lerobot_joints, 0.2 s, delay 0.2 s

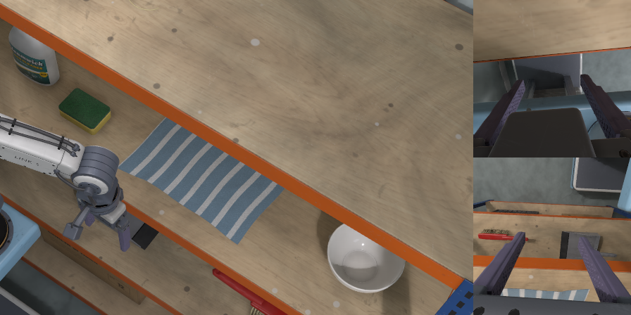R joints 67 -8 117 0 71 -65, 388 -439 1056, 1 0 -100, 4 100 0, 76. L joints -57 -1 127 0 54 57, 437 -57 972, 0 0 -100, 0 -100 0, 80. Torso joints 630. Camera -61 -917 2434, 46 23 -86, 55 -84 7
{"right_j1.pos": 67.2, "right_j2.pos": -8.3, "right_j3.pos": 117.2, "right_j4.pos": 0.3, "right_j5.pos": 71.0, "right_j6.pos": -64.8, "right_grip.pos": 95, "left_j1.pos": -57.1, "left_j2.pos": -0.6, "left_j3.pos": 126.9, "left_j4.pos": 0.0, "left_j5.pos": 53.6, "left_j6.pos": 57.0, "left_grip.pos": 100, "t1.pos": 630.1}

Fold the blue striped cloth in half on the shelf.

{"right_j1.pos": 64.2, "right_j2.pos": -10.1, "right_j3.pos": 119.5, "right_j4.pos": 5.2, "right_j5.pos": 68.8, "right_j6.pos": -28.4, "right_grip.pos": 86, "left_j1.pos": -57.1, "left_j2.pos": -0.5, "left_j3.pos": 127.0, "left_j4.pos": 0.0, "left_j5.pos": 53.6, "left_j6.pos": 57.0, "left_grip.pos": 100, "t1.pos": 630.1}
